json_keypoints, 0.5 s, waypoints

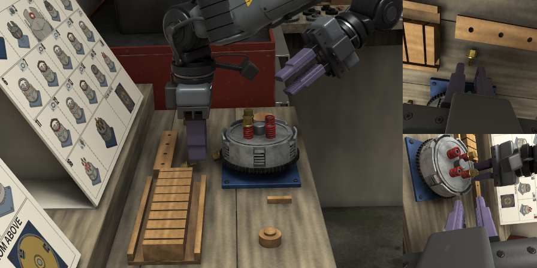R 287 -84 125, 77 43 -48, 51 4 86, 20. L 442 -6 39, 1 0 -100, -3 -100 0, 18. Base. Camera 374 922 468, 6 -92 -40, -100 -4 -5
{"right": {"points": [195.5, -135.0, 182.9, 277.3, -84.6, 108.3, 297.7, -83.0, 142.3]}, "left": {"points": [441.2, -6.4, 159.2, 441.3, -24.8, 39.1, 442.3, 13.0, 39.3]}, "base": [0.0, 0.0, 0.000]}

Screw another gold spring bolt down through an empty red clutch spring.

{"right": {"points": [173.5, -96.2, 127.8, 269.3, -22.5, 111.3, 270.1, -26.4, 153.8]}, "left": {"points": [441.1, -6.3, 159.2, 441.2, -24.7, 39.1, 442.3, 13.1, 39.3]}, "base": [-0.1, 0.1, 0.000]}
